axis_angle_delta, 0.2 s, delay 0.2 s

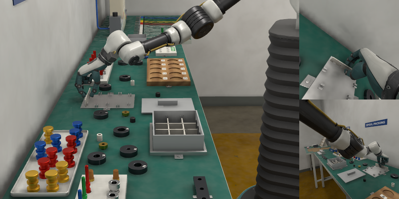R 422 -746 33, 3 -8 -100, 39 -92 8, 13, tips 15 33 124, 24 61 125, 6 61 125, -10 40 66, -21 39 60. Base. Camera 1681 34 551, -86 -37 -35, -39 92 0

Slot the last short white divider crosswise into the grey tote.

position: 0.0 0.0 0.0; gripper: 0.4; thumb: 0.0 0.4 0.0; index: 0.0 -0.5 0.0; middle: 0.0 -0.5 0.0; ring: 0.0 0.0 0.0; little: 0.0 0.0 0.0
base: 0.0 0.0 0.0
